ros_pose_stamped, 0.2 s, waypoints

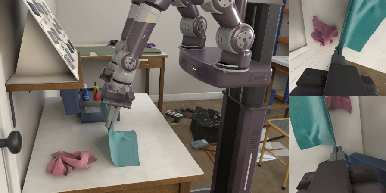R 514 -4 156, 43 17 -89, 90 -4 43, 5. L 514 234 154, 27 3 -96, -96 -1 -27, 2. Base. Camera 612 1099 574, -23 -91 -35, -97 23 3
right_pose: {position: {x: 0.5141, y: -0.0042, z: 0.1559}, orientation: {x: 0.687, y: 0.687, z: 0.219, w: 0.092}}
right_gripper: {position: 0.0049}
left_pose: {position: {x: 0.5141, y: 0.2342, z: 0.1539}, orientation: {x: -0.704, y: 0.697, z: -0.086, w: 0.104}}
left_gripper: {position: 0.0019}
base: {forward: 0.0000, left: 0.0000, turn_left: 0.000}

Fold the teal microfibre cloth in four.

right_pose: {position: {x: 0.5319, y: -0.0054, z: 0.1397}, orientation: {x: 0.687, y: 0.682, z: 0.229, w: 0.100}}
right_gripper: {position: 0.0000}
left_pose: {position: {x: 0.5322, y: 0.2350, z: 0.1376}, orientation: {x: -0.703, y: 0.697, z: -0.089, w: 0.113}}
left_gripper: {position: 0.0033}
base: {forward: 0.0001, left: -0.0001, turn_left: 0.000}
